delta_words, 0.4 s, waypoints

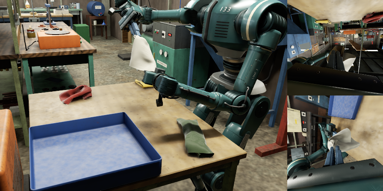R -26 180 1163, 34 65 -68, -61 70 37, 5. L 35 329 1060, -26 11 96, -94 -27 -22, 2. Base. Camera 518, 1 37 93, 100 -2 0

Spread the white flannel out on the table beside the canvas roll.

R left 2 down 16 away 20 cw 7 open 1 L right 3 up 18 near 7 tipnear 7 ccw 1 tipleft 16 open 2 B500500500
